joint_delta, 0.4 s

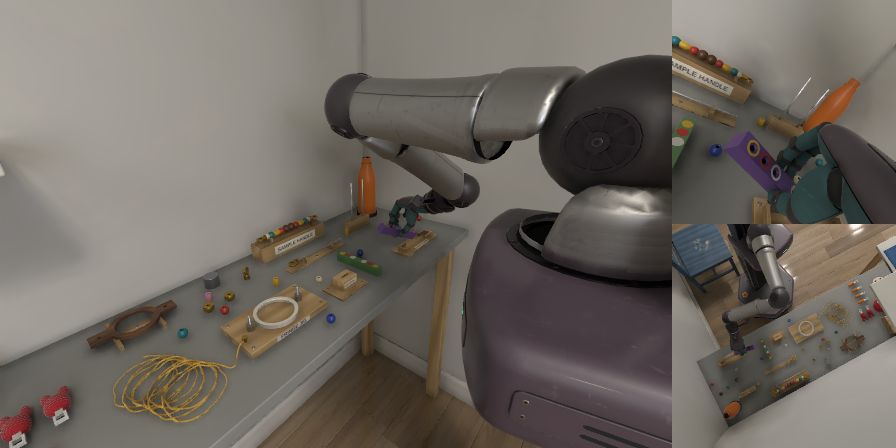R joints 25 87 -56 97 -29 -75 64, 395 -461 91, 34 -11 -94, 79 -51 34, 15, tips 15 33 124, 23 63 125, 6 62 125, -10 42 56, -22 42 51. Torso joints 809. Base. Camera 139 349 468, 46 -80 -39, -88 -48 -5

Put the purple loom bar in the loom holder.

R437539453546529511357485t502518494i500492498m500491496r500499501l500500500
